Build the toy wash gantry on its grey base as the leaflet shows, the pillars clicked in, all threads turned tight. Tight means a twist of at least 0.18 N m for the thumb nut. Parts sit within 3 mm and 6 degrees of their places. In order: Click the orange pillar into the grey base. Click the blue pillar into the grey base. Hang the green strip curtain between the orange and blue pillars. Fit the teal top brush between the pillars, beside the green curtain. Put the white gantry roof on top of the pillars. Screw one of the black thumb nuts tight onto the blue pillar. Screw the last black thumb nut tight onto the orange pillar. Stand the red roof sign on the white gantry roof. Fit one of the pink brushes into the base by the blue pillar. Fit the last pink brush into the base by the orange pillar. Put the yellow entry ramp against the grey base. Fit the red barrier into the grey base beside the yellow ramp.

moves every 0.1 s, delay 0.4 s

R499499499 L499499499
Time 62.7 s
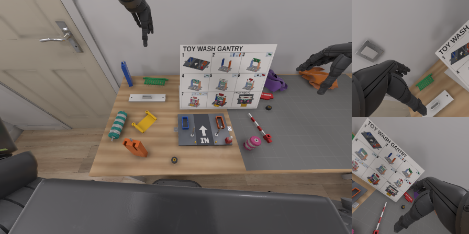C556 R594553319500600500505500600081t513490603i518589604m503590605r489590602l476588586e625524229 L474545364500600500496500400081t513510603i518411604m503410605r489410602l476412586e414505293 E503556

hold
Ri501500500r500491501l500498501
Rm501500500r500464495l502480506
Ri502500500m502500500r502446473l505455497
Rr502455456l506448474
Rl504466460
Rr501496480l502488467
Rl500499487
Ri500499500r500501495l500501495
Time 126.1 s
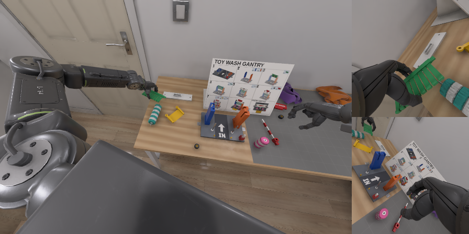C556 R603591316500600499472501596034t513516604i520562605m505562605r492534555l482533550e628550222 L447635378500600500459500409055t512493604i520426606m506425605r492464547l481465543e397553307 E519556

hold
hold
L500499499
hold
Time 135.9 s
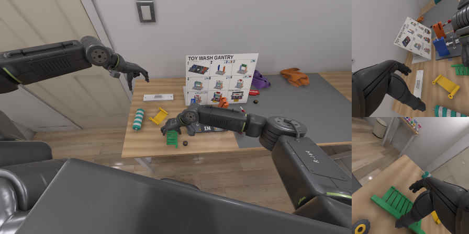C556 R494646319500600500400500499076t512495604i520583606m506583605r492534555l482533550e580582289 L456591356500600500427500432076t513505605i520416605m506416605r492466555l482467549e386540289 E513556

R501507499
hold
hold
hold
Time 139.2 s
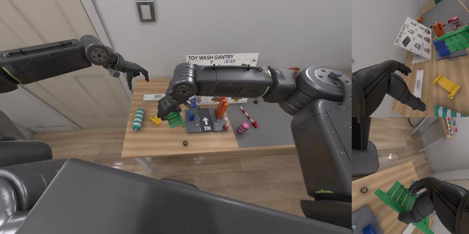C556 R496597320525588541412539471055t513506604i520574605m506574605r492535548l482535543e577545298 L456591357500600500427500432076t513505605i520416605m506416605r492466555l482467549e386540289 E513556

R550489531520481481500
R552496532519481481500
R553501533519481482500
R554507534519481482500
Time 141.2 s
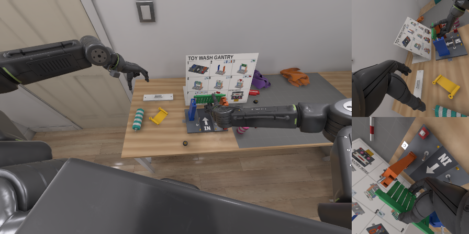C556 R547619357492500600500600500055t513506604i520574605m506574605r492536547l482535543e602556283 L456591356500600500427500432076t513505605i520416605m506416605r492466555l482467549e385540289 E513556

R501502498502500501500
R501505498
R501506499
R501507499
R500507499
R500507498
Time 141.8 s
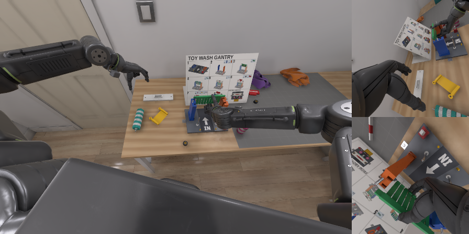C556 R547620357492499600500600501055t513506604i520574605m506574605r492536547l482535543e602558283 L456591357500600500427500432076t513505605i520416605m506416605r492466555l482467549e386540289 E513556

R500506499
R501506499
R501507499
R500507498
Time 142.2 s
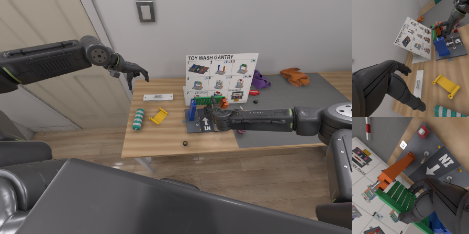C556 R547622357492498600499600502055t513506604i520574605m506574605r492536547l482535543e602560283 L456591357500600500427500432076t513505605i520416605m506416605r492466555l482467549e385540289 E513556

R500507498
R500505499
R501504499
hold
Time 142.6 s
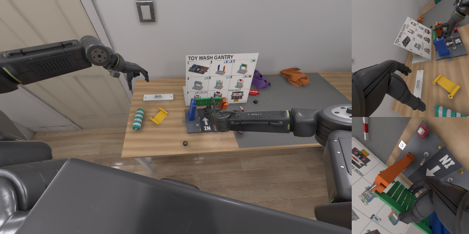C556 R547625357492498600499600502055t513506604i520574605m506574605r492536547l482535543e601561283 L456591357500600500427500432076t513505605i520416605m506416605r492466555l482467549e386540289 E513556

hold
hold
Rt501513499i500495500m500494499 Lt500495500i500504500m499505500
Rt500501500i500499500m500499500 Lt500490500
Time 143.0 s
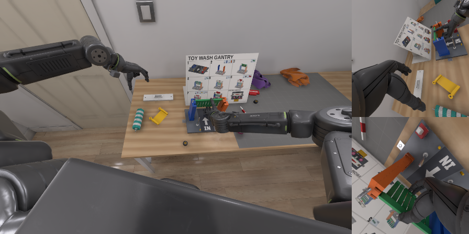C556 R547627357492498600499600502055t513506604i520573605m506574605r492536547l482535543e601563283 L456591357500600500427500432076t513505605i520416605m506416605r492466555l482467549e386540289 E513556

Rt500499500i500501500m500501500 Lt500496500i500504500m500505500
Rt500499500i500502500m500502500 Lt500497500i500504500m500505500
Rt500499500i500503500m500503500 Lt500498500i500504500m500505500
Rt500499500i500503500m500503500 Li500504500
Rt500493500i500508500m500507500r500499502l500499501 Li501500500m500501500
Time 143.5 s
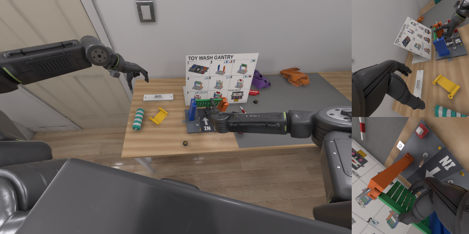C556 R547627357492498600499600502056t513504604i520573606m506573605r492536547l482535543e601563283 L456591357500600500427500432068t513501605i519420606m505420605r492466555l482467549e386540289 E513556

Ri500505500r500499503l500498504 Lt500491500i500504500m500504500r500500499l501500499
Rt500496500i500504500l500499503 Lt499500500i501500500m500501500r499500500l501500501
Rr500499505l501499505 Lt500493500i500504500m500505500r500500499l501500500
Lt500503500i500499500m500499500r500500501l500500501
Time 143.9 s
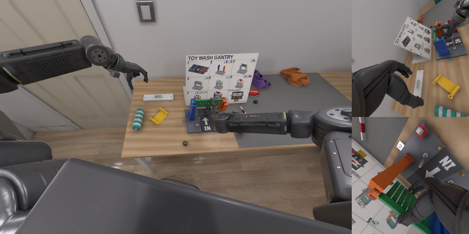C556 R547627357492498600499600502061t513502604i520576606m506576605r492536547l482535543e601563283 L456591357500600500427500432060t513497605i519424606m505425605r492466555l482467549e386540289 E513556

Rr500499504
Li500499500m500497500
Rr500500502l500500501
R501499495 L500502497500501500500
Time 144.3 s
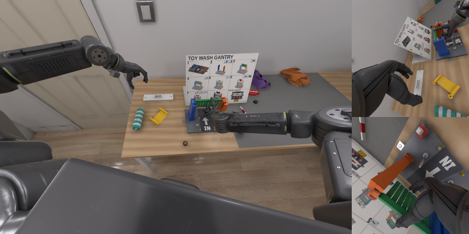C556 R547627357492498600499600502073t512496604i520582606m506582605r492534552l482534547e601563283 L456591357500600500427500432052t513492605i520427606m505428605r492466555l482467550e386540289 E513556

R501499487e502500498 L499509494501503502500
R502497479500503503500e507499494 L497520489502507504500
R505490474499508508500 L495531483504513508500
R508481474497514514500 L494539479506520511500
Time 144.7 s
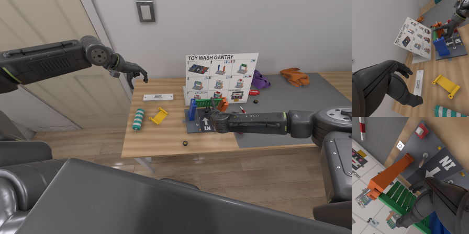C556 R547627357492498600499600502072t512497604i520582606m506582605r492534555l482533549e601563283 L456591357500600500427500432056t513495605i520426606m505426605r492466556l482467550e386540289 E513556

R510473480496519519500 L494544477508525514500
R510468486495522523500 L494545477509528516500
R510467492495524524500 L494545477509530517500
R509468495494525525500 L494544475509531517500
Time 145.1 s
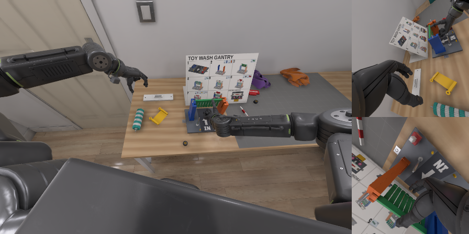C556 R547626351495498600496600501072t512497604i520582606m506582605r492534556l482533550e603563281 L455597354496600502422498437057t513495605i520426606m505426605r492466556l482467550e385542288 E513556

R509470496494525525500 L494544473509530517500
R509471497494525525500 L493545473508528516500
R508472497494525525500 L491547479508525514500
R509473497495525525500 L490545488506519511500e504516505
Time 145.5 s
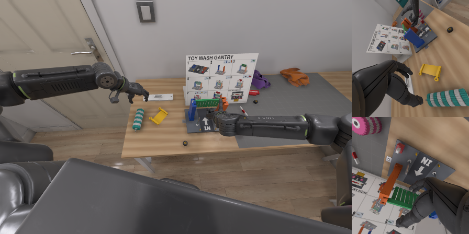C556 R551617346519506598472596499072t512497604i520582606m506582605r492534556l482533550e608560277 L452612347481597515408487464057t513495605i520426606m505426605r492466556l482467550e384546287 E513556

R509474498495525525500 L490537498
R510475498495525525500e506490494 L492526503
R511476497494525525500 L496513504
R512477496494525525500
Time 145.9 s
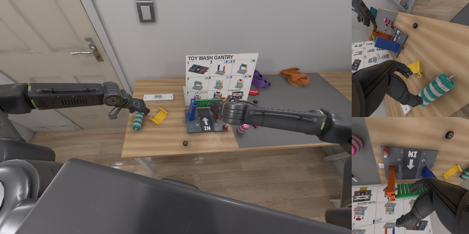C556 R555608345543523587445584505072t512497604i520582606m506582605r492534556l482533550e611557275 L449628339471590533404471494057t513495605i520426606m505426605r492466556l482467550e384549288 E513556

R513477496494525525500
R515478495494525525500
R517480494494524525500 L500499499500501500500
R519483493494525525500 L500499499
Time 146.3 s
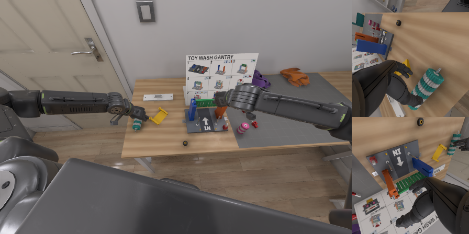C556 R559600343557544570426565519072t512497604i520582606m506582605r492534556l482533550e613554272 L446639340469587538406466502057t513495605i520426606m505426605r492466556l482467550e386553290 E513556

R521487492494525525500
R523491491494525525500
R525494490495525525500
R527497489495525524500
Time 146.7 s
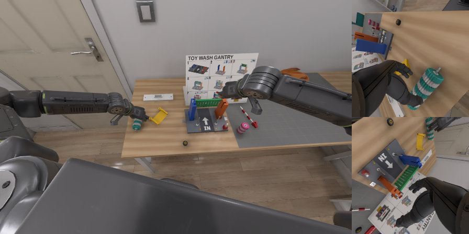C556 R564592341557568546418541541072t512497604i520582606m506582605r492534556l482533550e617552267 L446639340470587538406466503057t513495605i520426606m505426605r492466556l482467550e386553290 E513556

R528498487494525525500
R530499486494524525500
R532500485494524525500
R533501484495523523500
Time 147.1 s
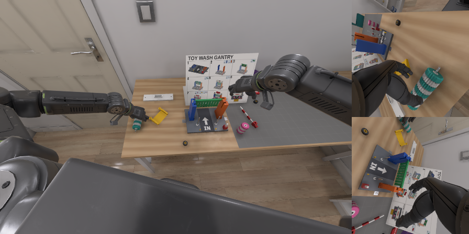C556 R571590338546584527423523560072t512497604i520582606m506582605r492534556l482533550e621552261 L446639340470587538406466503057t513495605i520426606m505426605r492466556l482467550e386553290 E513556

R534502484495522521500
R532502484496518518500
R527501486497514514500
R519501489498509509500
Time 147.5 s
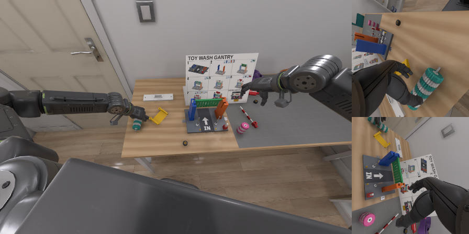C556 R581590333521597508442506581072t512497604i520582606m506582605r492534556l482533550e626553247 L446639340470587538406466503057t513495605i520426606m505426605r492466556l482467550e386553290 E513556

R510500494
hold
hold
hold
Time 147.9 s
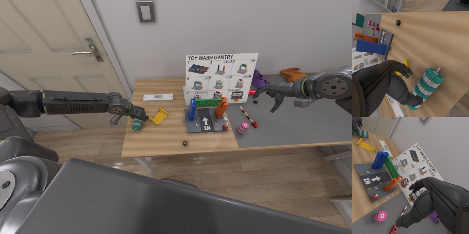C556 R591591328502600501459500591072t512497604i520582606m506582605r492534556l482533550e628553237 L446639340470587538406466503057t513495605i520426606m505426605r492466556l482467550e385553290 E513556

hold
hold
hold
L499499499
R499499499
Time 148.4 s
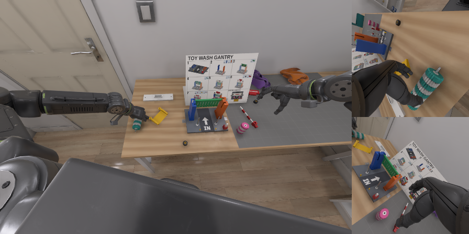C556 R593591327499600500462500592072t512497604i520582606m506582605r492534556l482533550e628553236 L446639340470587538406466503057t513495605i520426606m505426605r492466556l482467550e385553290 E513556

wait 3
L499503501
L497506502500499500500
L495512504
L494516506
L493518507
L493518507
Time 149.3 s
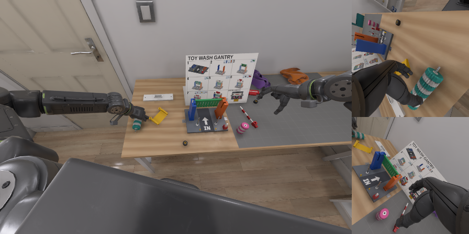C556 R592591327499600500462500592072t512497604i520582606m506582605r492534556l482533550e628553236 L445639340470587538406466503057t513495605i520426606m505426605r492466556l482467550e385553290 E513556

L494516506
L496512504
L497506502
hold
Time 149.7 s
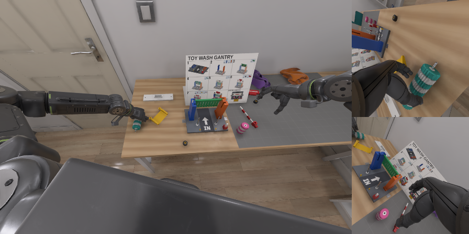C556 R592591327499600500462500592072t512497604i520582606m506582605r492534556l482533550e628553236 L443645343469587538406466502057t513495605i520426606m505426605r492466556l482467550e387555292 E513556

hold
R499500499
hold
hold
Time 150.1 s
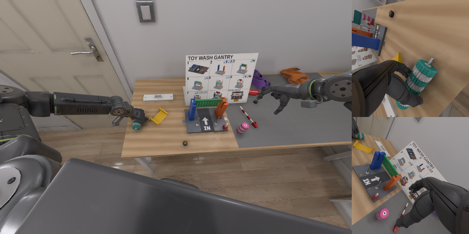C556 R592591327499600500462500592072t512497604i520582606m506582605r492534556l482533550e628553236 L442648344469587538406466502057t513495605i520426606m505426605r492466556l482467550e388556294 E513556

Lt500498500i500504500m500505500
hold
Li500504500m500505500
Lt500497500i500504500m500505500
Li500505500m500505500
Lm500505500
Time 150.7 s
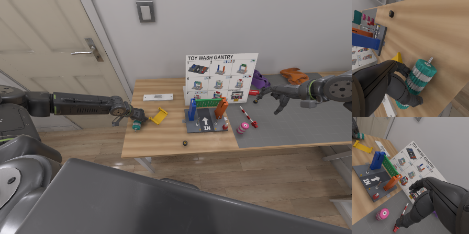C556 R592591327499600500462500592072t512497604i520582606m506582605r492534556l482533550e628553236 L442648344469587538406466502054t513494605i520428606m505428605r492466556l482467550e388556294 E513556

Lt500497500i500505500m500505500
Li500505500m500505500
Lt500497500i500506500m500505500
Lt500501500i500506500m500500499
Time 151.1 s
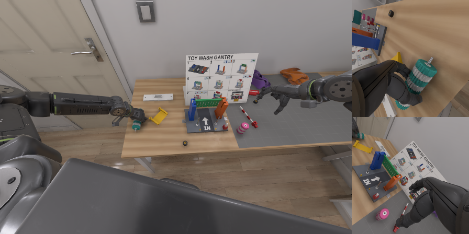C556 R592591327499600500462500592072t512497604i520582606m506582605r492534556l482533550e628553236 L442649344469587538406466502046t513491605i520433606m505434605r492466556l482467550e388556294 E513556

Lt500500499i500501499m500501499
Lt500491499i500503499m500505499r500500499l500500499
Lt501481497i499506498m500509498r500500497l500500498
Lt501477496i499510498m500511497
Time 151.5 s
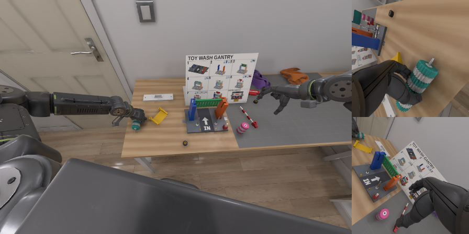C556 R592591327499600500462500592072t512497604i520582606m506582605r492534556l482533550e628553236 L442649344469587538406466502041t513491605i520439606m505438606r492466556l482467550e388556293 E513556

L500495499l501500498
L500487499t501478496i499512498m500513496r500500498l501500498
L505475499501502501500r500500498
L512463499503504503500r500500498l500500498
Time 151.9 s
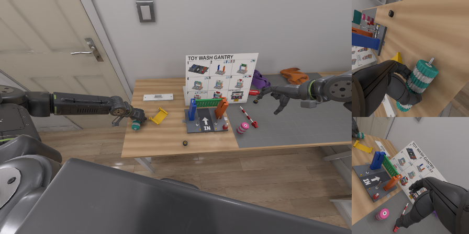C556 R592591327499600500462500592072t512497604i520582606m506582605r492534556l482533550e628553236 L442649344469587538406466502038t513490604i520439605m505439605r492466554l482467549e388556293 E513556

L524452499505509505500
L533446499506513507500r500500498l500500498
L540443499508517509500
L543444499509520510500e516480520
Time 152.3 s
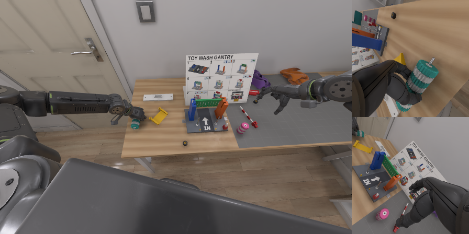C556 R592591327499600500462500592072t512497604i520582606m506582605r492534556l482533550e628553236 L443643344469587539406465503037t513490604i520440605m506440605r492466552l483467547e387555292 E513556

L545448499511522511500r500499498l500499498e522479525
Re500497501 L548454499511523512500e528476530
L550461499512524512500
L553467500512525512500
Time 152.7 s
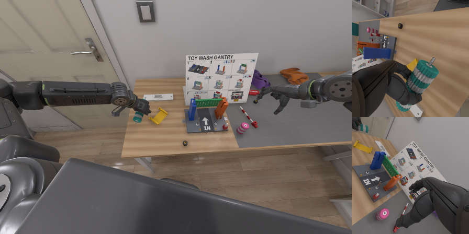C556 R592591327499600500462500592072t512497604i520582606m506582605r492534556l482533550e628553236 L454625345469581550411457515037t513490604i520440605m506440605r492467550l482467545e388550294 E513556

L555475500512526513500m499512496r499499499l500499500
L557480500512526513500
L559486500512526513500e557482530
L560490500512526512500
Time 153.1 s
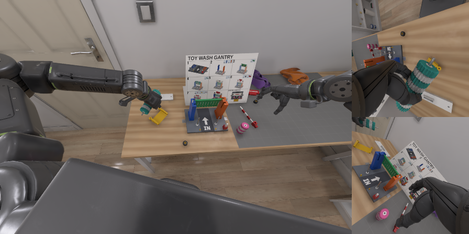C556 R592591327499600500462500592072t512497604i520582606m506582605r492534556l482533550e628553236 L471609345475569568425442531037t513490604i520440605m506440605r492466548l482466543e396543303 E513556

L561494500513525512500
L561498500512525512500
L562501500512525512500
L564502501512524511500
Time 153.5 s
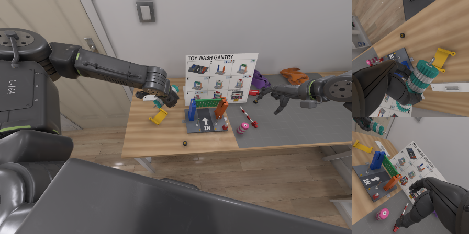C556 R592591327499600500462500592072t512497604i520582606m506582605r492534556l482533550e628552236 L493602347491554584450425542037t513490604i520440605m506440605r491465547l482465543e419535317 E513556

L566504502511523511500
L568507502510521510500e568502500
R499499499 L562515502509519509500e562508497
L551526501507515506500
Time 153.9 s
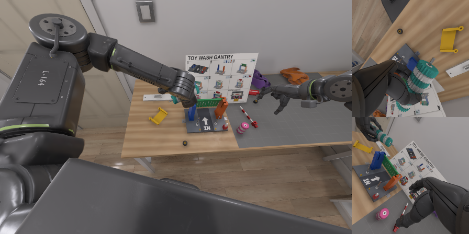C556 R592591327499600500462500592072t512497604i520582606m506582605r492534556l482533550e628552236 L516601348509541591474413542037t513490604i520440605m506440605r491465547l482465543e440534322 E513556

L534532500505511504500
L517531500503506502500e517533500
L504523500501503501500e503530502
L499513500e497520502
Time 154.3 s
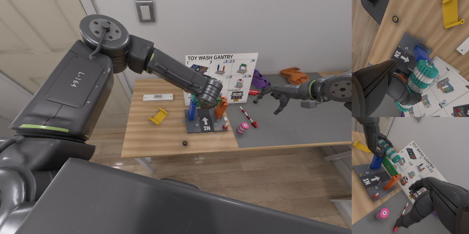C556 R592592327499600500462500592072t512497604i520582606m506582605r492534556l482533550e628552236 L538606349526533591494407536037t513490604i520440605m506440605r491465547l482465543e462536322 E513556

hold
hold
L499500499
Lt502477496r500499499
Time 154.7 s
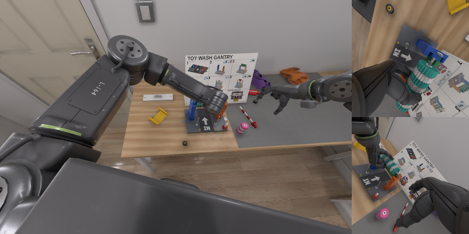C556 R592592327499600500462500592072t512497604i520582606m506582605r492534556l482533550e628552236 L543615349530532590498406534037t513490604i520440605m506440605r491465547l482465543e466544322 E513556

hold
hold
L497499500
hold
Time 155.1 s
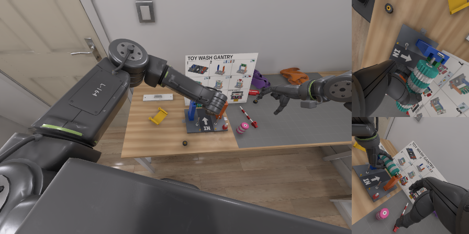C556 R592592327499600500462500592072t512497604i520582606m506582605r492534556l482533550e628552236 L543615349530532590498406534037t513490604i520440605m506440605r491465547l482465543e466546322 E513556

hold
hold
L498500499
L498500498500501500500
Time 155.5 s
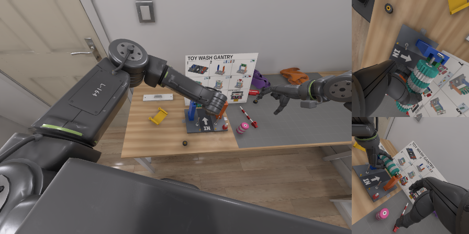C556 R592592327499600500462500592072t512497604i520582606m506582605r492534556l482533550e628552236 L543615349530532590498406534037t514490605i520440605m506440605r491464547l482465543e466546322 E513556

L497502497500501501500
L498503497
L498505497500501501500
L498506498
L498507499
L498507499
